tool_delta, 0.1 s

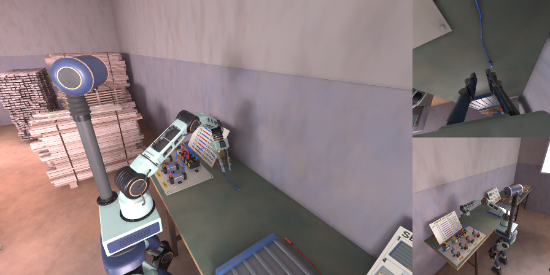R 113 701 1008, 22 83 -51, 91 1 41, 28. Base. Camera 818, -1 43 90, 100 2 0

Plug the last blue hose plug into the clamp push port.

R502518533494483494500 B500500500
